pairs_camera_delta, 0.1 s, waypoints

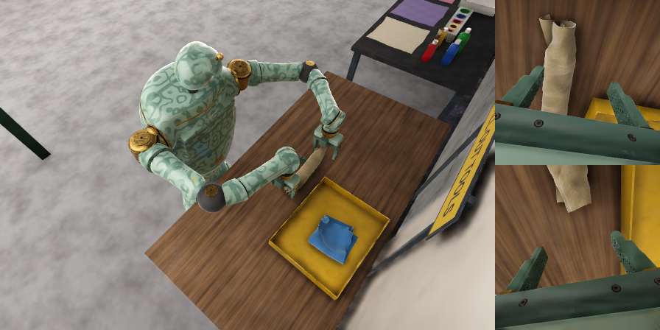R 145 96 1138, 4 55 84, 77 52 -38, 88. L 343 -61 1239, 8 58 81, 75 50 -43, 88. Base. Camera 1106, -5 -55 -83

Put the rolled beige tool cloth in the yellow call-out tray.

R: position x=+45 y=-26 z=+37 rotation rx=-0.1 ry=+0.4 rz=-0.3 | L: position x=+10 y=-28 z=+33 rotation rx=+1.3 ry=-1.7 rz=+0.7 | base forward=+0 left=+0 turn_left=+0.0
